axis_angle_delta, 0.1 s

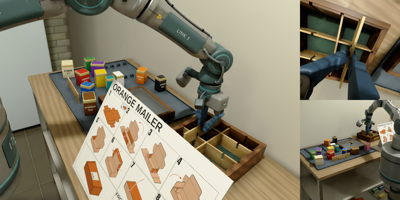R 740 -159 77, 0 0 -100, -26 97 0, 3. Base. Camera 295 -666 565, 38 77 -51, 91 -42 4

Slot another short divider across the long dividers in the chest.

position: -0.1 0.0 -2.1; rotation: 0.32 0.62 0.72 0.1; gripper: 0.0
